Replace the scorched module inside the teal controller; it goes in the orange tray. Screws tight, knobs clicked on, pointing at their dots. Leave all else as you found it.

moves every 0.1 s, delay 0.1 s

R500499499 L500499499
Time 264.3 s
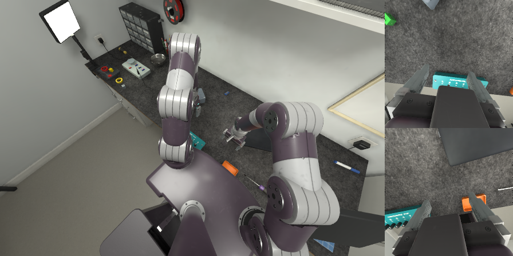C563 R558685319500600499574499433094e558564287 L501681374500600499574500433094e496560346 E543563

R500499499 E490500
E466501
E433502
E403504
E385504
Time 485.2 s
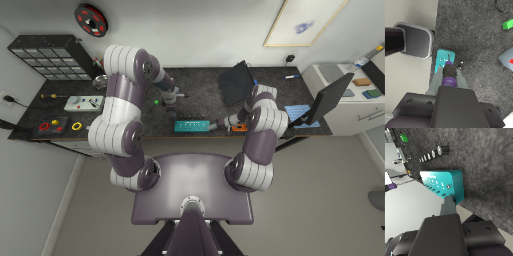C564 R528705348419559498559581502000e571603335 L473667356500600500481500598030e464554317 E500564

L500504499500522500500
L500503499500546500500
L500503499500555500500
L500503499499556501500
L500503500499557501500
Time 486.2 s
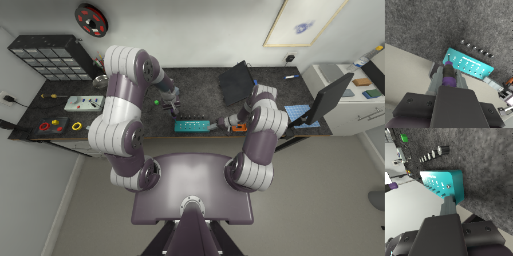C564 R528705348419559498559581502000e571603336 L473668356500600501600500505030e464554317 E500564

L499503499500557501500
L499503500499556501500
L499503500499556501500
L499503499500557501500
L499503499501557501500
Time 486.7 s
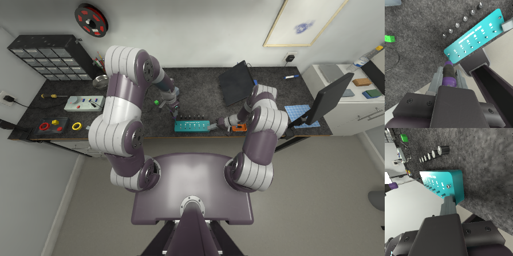C564 R528705348419559498559581502000e571603335 L473668356500600500551500414030e464555317 E500564

L499503500500557501500
L499503500500557501500
L499503500500557501500
L500503500500556501500
L500503500500556501500
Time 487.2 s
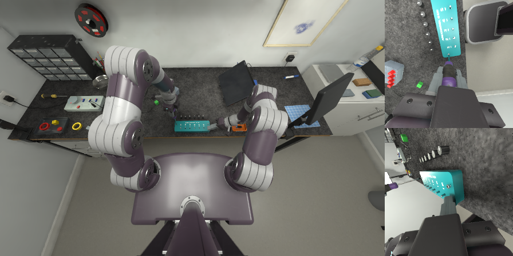C564 R528705348419559498559581502000e571603335 L473668357500600500448500414030e464555317 E500564

L499503499500557500500
L499503499500553500500
L500503499500534500500
hold
hold
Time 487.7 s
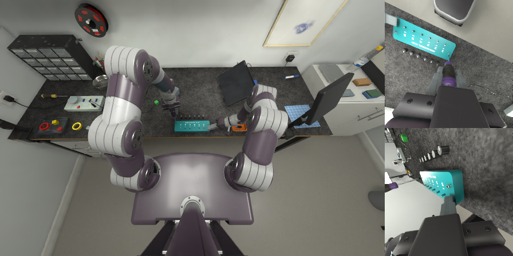C564 R528705348419559498559581502000e571603335 L473668357500600501402500480030e464555317 E500564

hold
L500499500499499500500
L500496500499494500500
L499496500500474500500
L499498499500454500500
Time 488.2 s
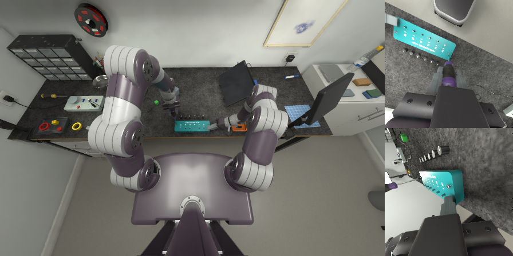C564 R528705348419559497559581502000e571603335 L472667356500600500408500461030e464554316 E500564

L500499499500447500500
L500499500500445500500
L500499500500444500500
L500500499500445500500
L501500499500446499500
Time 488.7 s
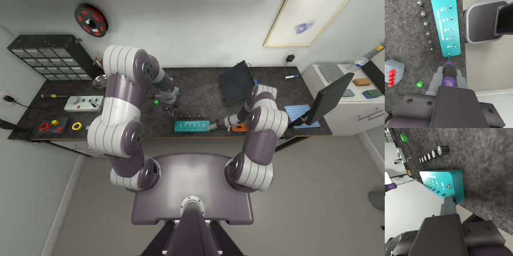C564 R528705348419559497559581502000e571603335 L472667356499600500488500401030e464554316 E500564

L501500499500445499500
L500499499500445500500
L500499500500445500500
L501500500500444499500
L501500500500445499500
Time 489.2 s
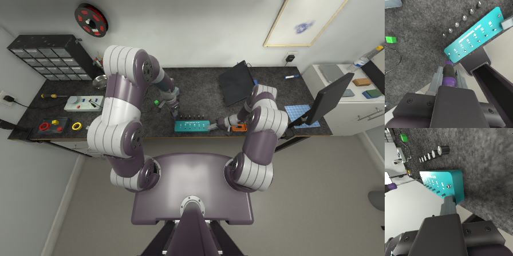C564 R528705348419559497559581502000e571603335 L473667356500600500581500442030e464554316 E500564

L500500500500445499500
L500499500500445499500
L500499500499444500500
L500500500499445500500
L501500500500445500500
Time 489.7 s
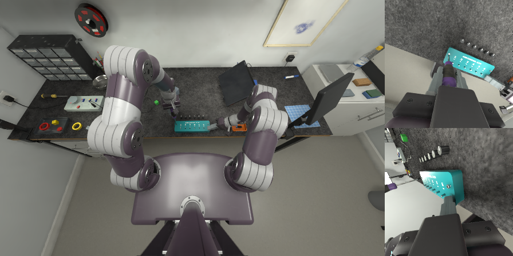C564 R528705348419559497559581502000e571603335 L473667356500600500590501543030e464554316 E500564

L500499500501444499500
L500499501501445499500
L500500501500445500500
L500500500500444500500
L500500500500448500500
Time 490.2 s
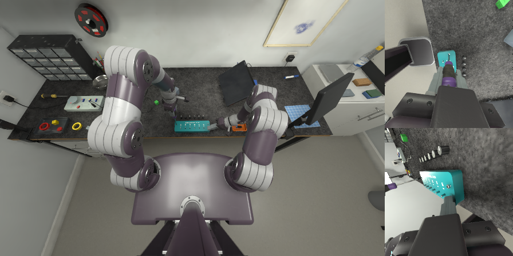C564 R528705348419559497559581502000e571603335 L473667356500600500506500600030e464554316 E500564

L499503500500468500500
L499506500500494500500
L500504500500523500500
L500503499500546500500
L500503499500556500500
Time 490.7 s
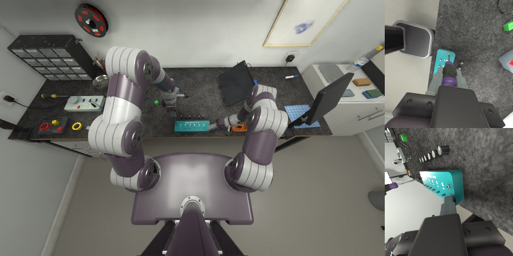C564 R528705348419559498559581502000e571603336 L473668357500600500514500599030e464555317 E500564

L500503499500557500500
L500503499500558500500
L500503499500558500500
L500503500500558501500
L500503500500558501500
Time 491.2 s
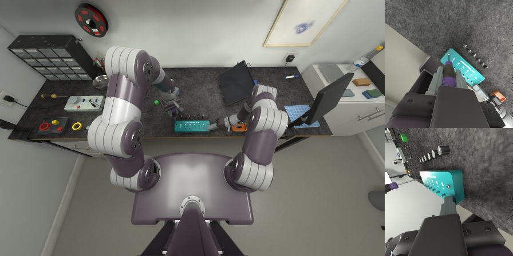C564 R528705348419559498559581502000e571603336 L473668356500600501594500533030e464555317 E500564

L500503499500558500500
L499503499500558500500
L499503499500558501500
L500503500500558501500
L499503500500559501500
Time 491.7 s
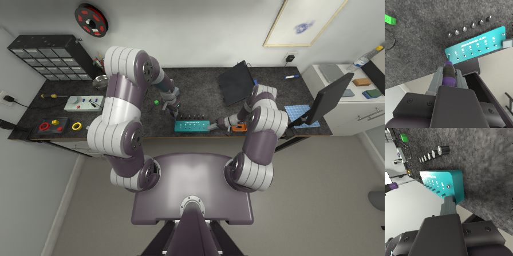C564 R528705348419559498559581502000e571603336 L473668356500600500572500431030e464555316 E500564

L499503500500558501500
L499503500500558501500
L499503500500554501500
L500503500500534501500
L500503499500513500500
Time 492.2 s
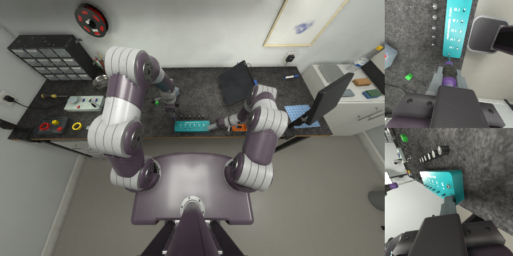C564 R528705348419559498559581502000e571603335 L473668356500600500488500401030e464555317 E500564

hold
hold
L500500500500498500500
L501494500500494500500
L506478500500489500500
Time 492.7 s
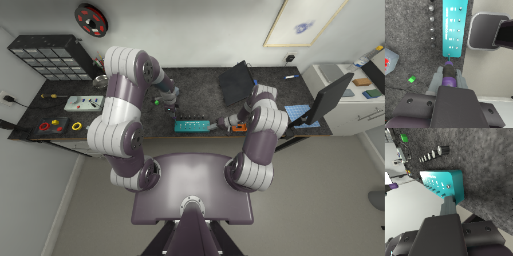C564 R528705348419559497559581502000e571603335 L473668356500600501491501400030e464554315 E500564

L514465500499484500500
L528475500499471500500
L541490502500458499500
L546499501500453499500
L547500501500452499500
